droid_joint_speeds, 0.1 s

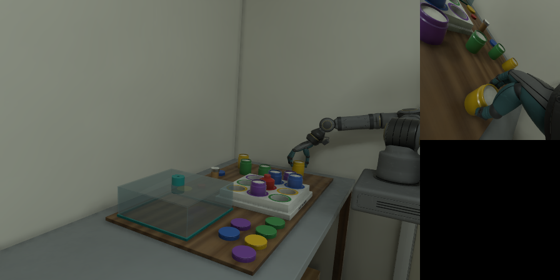R joints 100 83 83 115 -81 44 -9, 447 -168 64, 0 0 -100, 94 35 0, 47, tips 12 10 104, 18 68 105, 3 70 105. Torso joints 530. Base. Camera 61 1247 420, 51 -84 -18, -85 -53 4

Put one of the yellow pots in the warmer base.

[0.02, -0.23, 0.29, 0.25, 0.17, 0.11, 0.22, 0.60, 0.000, 0.000, 0.000, 0.000, 0.000, 0.000, 0.000, 0.000, 0.000, 0.000, 0.000, 0.000, 0.00]
